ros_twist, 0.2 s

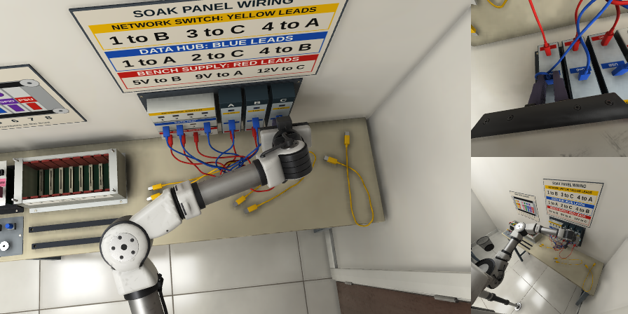R 793 -360 199, 60 -13 -79, 14 99 -6, 15. Base. Camera 491 -165 1189, 24 -6 -97, -25 -97 0

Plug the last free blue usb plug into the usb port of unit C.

twist: {linear: {x: 0.018, y: -0.003, z: -0.001}, angular: {x: 0.01, y: -0.04, z: 0.00}}
gripper: {position: 0.000}
cmd_vel: {linear: {x: 0.000, y: 0.000}, angular: {z: 0.00}}
